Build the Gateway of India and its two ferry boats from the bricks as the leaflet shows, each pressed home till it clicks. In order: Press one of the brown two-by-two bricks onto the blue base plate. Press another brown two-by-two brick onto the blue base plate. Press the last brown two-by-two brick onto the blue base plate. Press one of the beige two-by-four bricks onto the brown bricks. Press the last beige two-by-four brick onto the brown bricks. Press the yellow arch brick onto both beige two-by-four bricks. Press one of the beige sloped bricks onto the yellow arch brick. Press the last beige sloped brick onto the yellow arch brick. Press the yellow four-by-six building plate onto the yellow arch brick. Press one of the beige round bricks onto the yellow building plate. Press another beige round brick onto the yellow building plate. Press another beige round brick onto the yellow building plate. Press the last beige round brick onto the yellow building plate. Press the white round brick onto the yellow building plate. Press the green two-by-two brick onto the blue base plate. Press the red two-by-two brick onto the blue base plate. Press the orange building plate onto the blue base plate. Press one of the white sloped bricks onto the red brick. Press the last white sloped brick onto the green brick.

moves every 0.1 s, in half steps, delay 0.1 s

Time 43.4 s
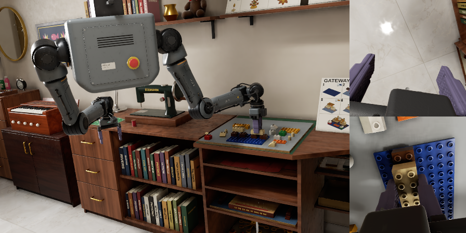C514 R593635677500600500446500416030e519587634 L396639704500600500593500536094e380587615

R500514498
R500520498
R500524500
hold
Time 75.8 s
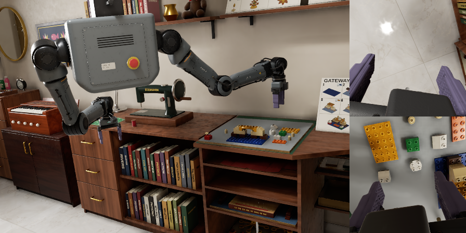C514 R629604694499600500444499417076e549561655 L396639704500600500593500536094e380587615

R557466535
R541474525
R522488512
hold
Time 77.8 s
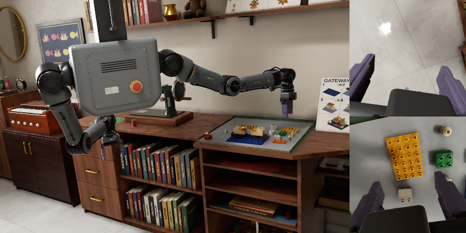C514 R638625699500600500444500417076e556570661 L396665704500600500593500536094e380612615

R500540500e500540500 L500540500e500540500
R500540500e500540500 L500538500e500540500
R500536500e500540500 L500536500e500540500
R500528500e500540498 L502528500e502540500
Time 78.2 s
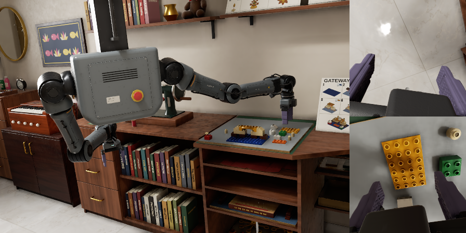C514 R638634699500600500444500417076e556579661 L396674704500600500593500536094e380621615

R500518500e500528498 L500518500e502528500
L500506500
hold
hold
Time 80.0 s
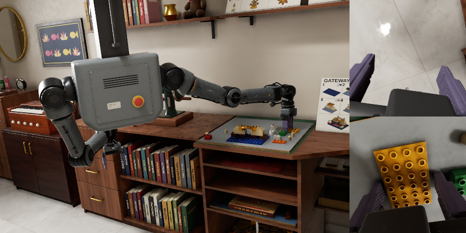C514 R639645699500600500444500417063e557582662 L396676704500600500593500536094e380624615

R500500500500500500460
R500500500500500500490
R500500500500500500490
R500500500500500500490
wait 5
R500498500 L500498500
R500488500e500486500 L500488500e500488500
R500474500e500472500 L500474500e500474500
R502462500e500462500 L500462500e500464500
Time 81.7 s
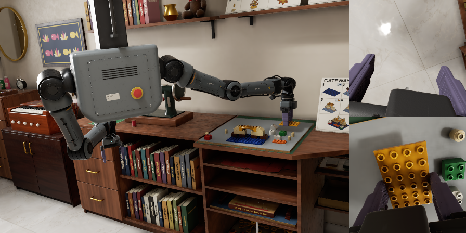C514 R639632699500600500444500417063e557570662 L396664704500600500593500536094e380612615

R500462500e500460500 L500462500e500460500
R500462500e500460500 L500462500e500460500
R500462500e500460500 L500462500e500460500
R500460500e500460500 L500460500e500460500
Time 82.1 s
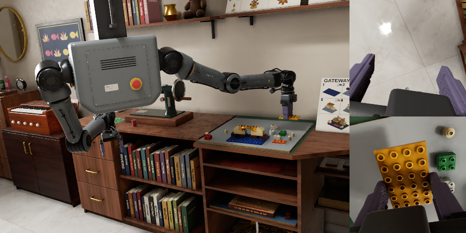C514 R639623699500600500444500417063e557561662 L396655704500600500593500536094e380603615

R500460500e500460500 L500460500e500460500
R500462500e500460500 L500462500e500460500
R500462500e500460500 L500462500e500460500
R500464500e500460500 L500464500e500460500
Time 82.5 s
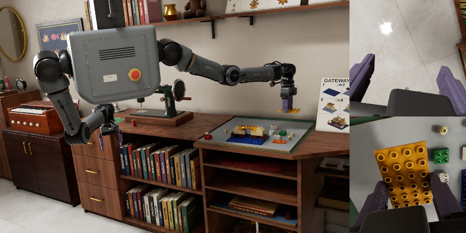C514 R639615699500600500444500417063e557552662 L396646704500600500593500536094e380594615

R500474500e500458502 L500474500e498460500
R500486500e500474502 L500486500e498476500
R500496500 L500496500
hold
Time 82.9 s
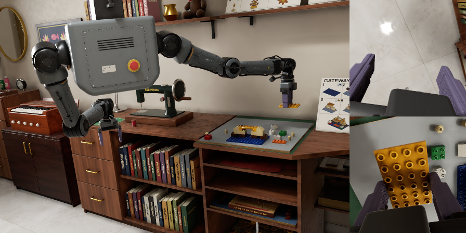C514 R639610699500600500444500417063e557547662 L396641704500600500593500536094e380589615

hold
hold
R496500499
R479504495
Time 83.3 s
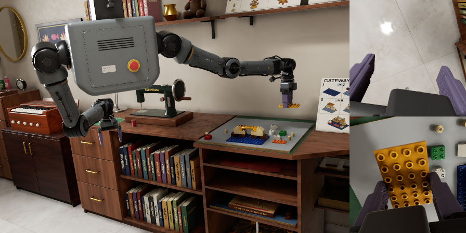C514 R639610699500600500444500417063e557548662 L396641704500600500593500536094e380589615

R455510489
R430518483
R415522479
R409522477
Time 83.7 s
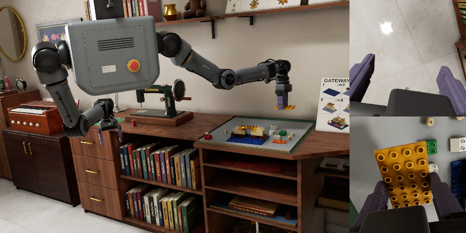C514 R627613696501600500444501417063e545568655 L396641704500600500593500536094e380589615

R409522477500498502500
R409522475
R409524475
R409524477
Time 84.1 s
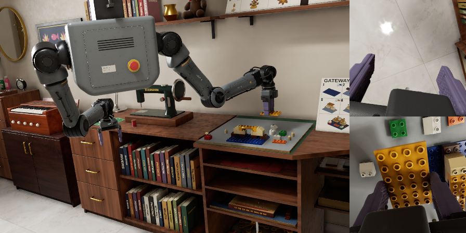C514 R607617691500600500445501417063e530583645 L396641704500600500593500536094e380589615

R411522478
R417520479
R426520482
R444520486500498500500
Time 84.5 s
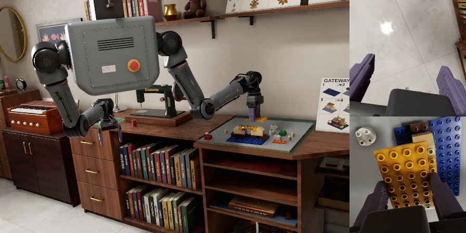C514 R588622686500600500444500417063e517591634 L396641704500600500593500536094e380589615

R461518490
R481514495
R496510499
hold
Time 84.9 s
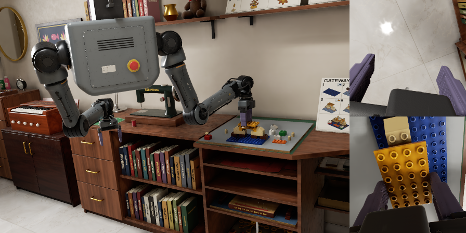C514 R580626684500600500445500416063e512592631 L396641704500600500593500536094e380589615

R502502500
hold
hold
hold
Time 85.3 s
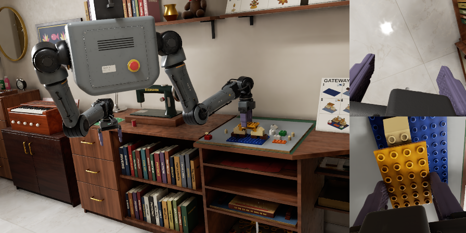C514 R581626685500600500445500416063e512592631 L396641704500600500593500536094e380589615

R500502502
R498506501
R498508500
R500510500
R500512500
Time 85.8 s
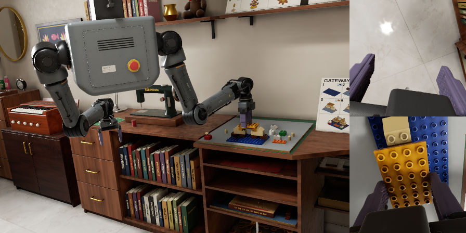C514 R580628685500600500445500416063e512593631 L396641704500600500593500536094e380589615

R500516500
R500526500
R500534500
hold
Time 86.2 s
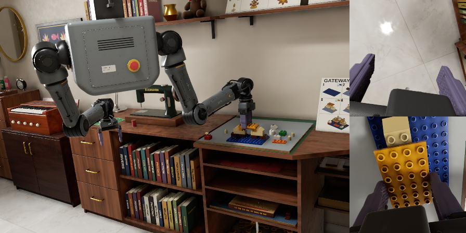C514 R580629685500600500445500416063e512592631 L396641704500600500593500536094e380589615

R500528500
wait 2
R498532500
R497534497
hold
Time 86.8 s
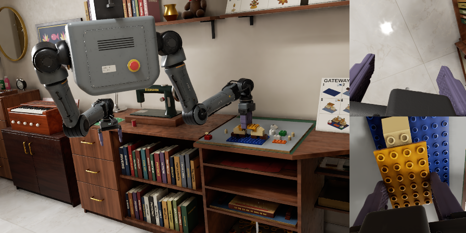C514 R580629685500600500445500416063e511593631 L396641704500600500593500536094e380589615

R497534497
R497534497500500500500
hold
R497530497
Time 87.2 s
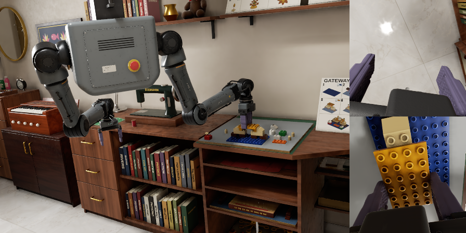C514 R580629685500600500445500416063e511593631 L396641704500600500593500536094e380589615

R496516499
R498504500500500498510
R498500500500500500508
hold
hold
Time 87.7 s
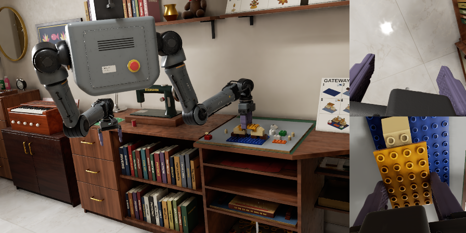C514 R580629685499600500445499416072e512593631 L396641704500600500593500536094e380589615

R502496500
R502476500
R509458498500500498460
R530458495500500498460
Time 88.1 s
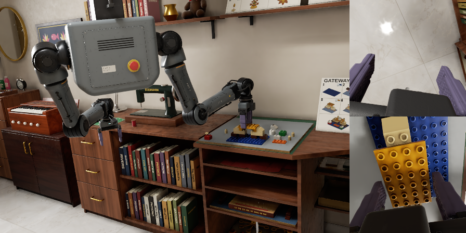C514 R580626685500600500445500416064e514592631 L396641704500600500593500536094e380589615

R551466492500500500471
R577482488
R597496485
R603506484
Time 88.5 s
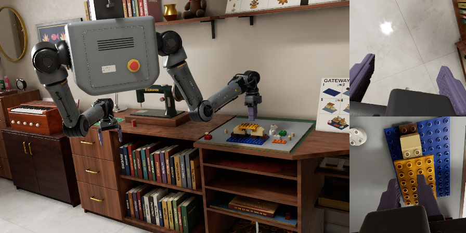C514 R594620682500600500445500416028e524588637 L396641704500600500593500536094e380589615

R603514484
R601524484
R599530484
R599534484
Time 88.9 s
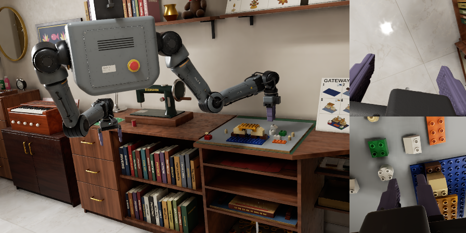C514 R617624679499600500445500416028e537578645 L396641704500600500593500536094e380589615

R595534484
R577528488
R556520491
R528512495
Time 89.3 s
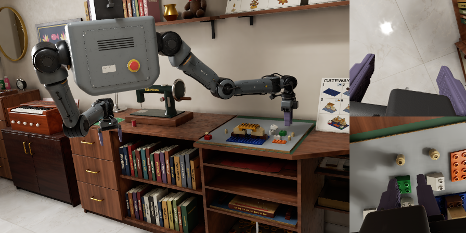C514 R635630676499600500445500416028e551563650 L396641704500600500593500536094e380589615

R509504498
hold
hold
R500502500 L500502500
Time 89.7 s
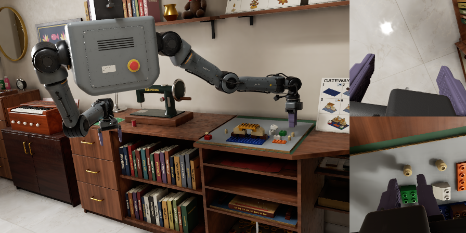C514 R637631675500600500445500416028e552562650 L396641704500600500593500536094e380589615

R500510500e500510498 L500510500e500510500
R500522500e500522498 L500522500e500522500
R500526500e500528498 L500526500e500528500
R500520500e500522498 L500520500e500522500
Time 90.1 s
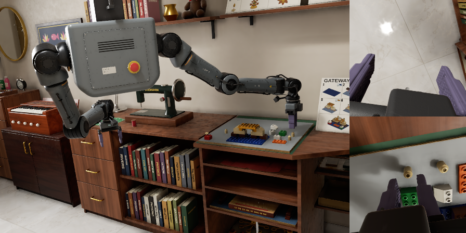C514 R638634675500600500445500416028e552566650 L396645704500600500593500536094e380593615

hold
L500500500
hold
hold
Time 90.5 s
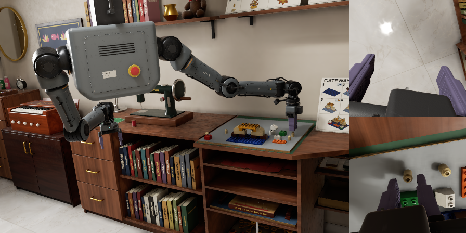C514 R638636675500600500445500416028e552567650 L396646704500600500593500536094e380594615

R500514500
R500528500
R500530500
R500526500
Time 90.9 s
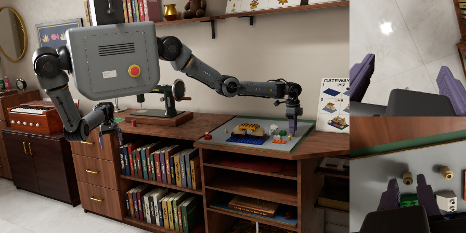C514 R638640675500600500445500416028e553565650 L396646704500600500593500536094e380594615

R500516500
hold
hold
R500500500500500500472
hold
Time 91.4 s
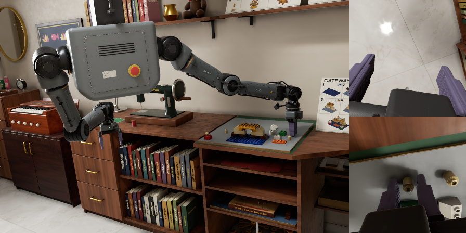C514 R638643675500600500445500416028e554565650 L396646704500600500593500536094e380594615

hold
hold
hold
hold
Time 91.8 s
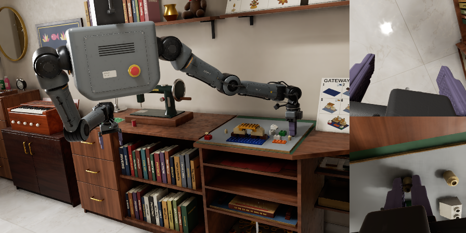C514 R638643675500600500445500416014e554564650 L396646704500600500593500536094e380594615

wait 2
R500496500 L500496500
R500484500e500482500 L500482500e500482500
R500466500e502462500 L500466500e500464500
R502454500e500456500 L501456502e500456500
R500456500e498462500 L502456500e500458500
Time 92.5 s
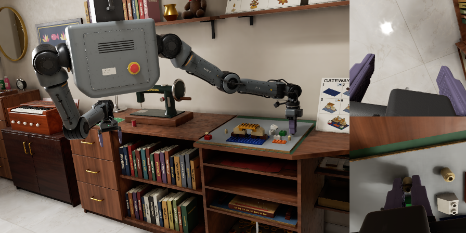C514 R638637675500600500445500416014e554558650 L396641704500600500593500536094e380588615

R498464500e500460500 L500462500e500460500
R498476500e502466500 L498476500e500470500
hold
hold
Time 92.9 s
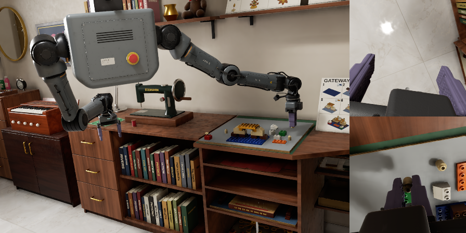C514 R638630675500600500445500416014e554552650 L396634704500600500593500536094e380581615

hold
hold
hold
R477494502
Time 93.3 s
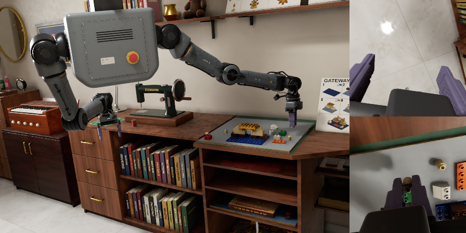C514 R638630675500600500445500416014e554552650 L396634704500600500593500536094e380582615

R447488507
R417486512
R403482517
R398478520
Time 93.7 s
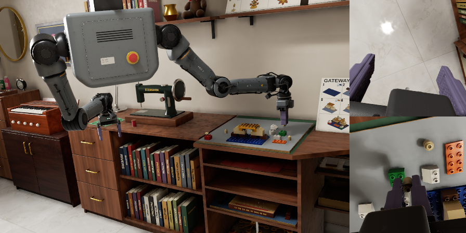C514 R622627678501600500445501416014e537570647 L396634704500600500593500536094e380582615

R399476518
R403480515
R414484514
R431490512
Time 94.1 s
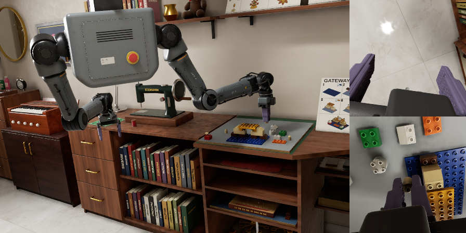C514 R601622682501600500445501416014e523580639 L396634704500600500593500536094e380582615

R451498508
R474504504
R491506502
R500506500
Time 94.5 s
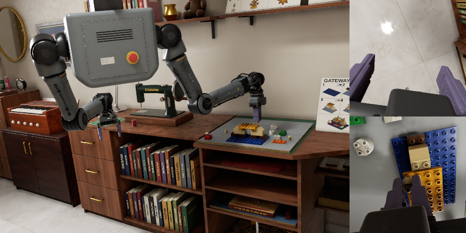C514 R594622683500600500445500416014e519582637 L396634704500600500593500536094e380582615

R500504500
hold
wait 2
R500502500
R500506500
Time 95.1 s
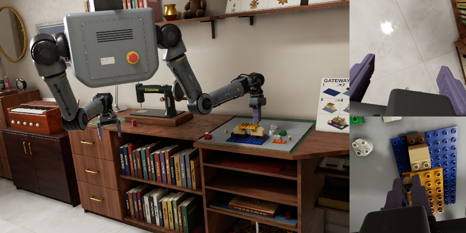C514 R594623683500600500445500416014e519582637 L396634704500600500593500536094e380582615

R500508500
R500508500
R500506500
hold
